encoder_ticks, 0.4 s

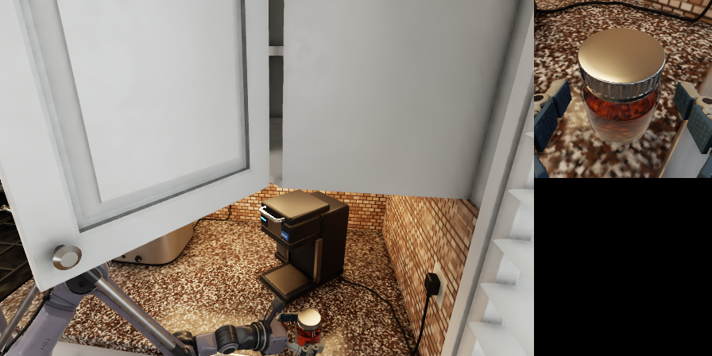R joints 17 37 152 18 21 161, 626 -164 43, 93 -17 -34, -18 -98 1, 99. Camera 173 -618 731, 54 76 -37, 82 -58 -1
2242,2475,3778,2251,2285,3875,99

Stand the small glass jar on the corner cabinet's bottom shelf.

2240,2471,3784,2247,2284,3879,35
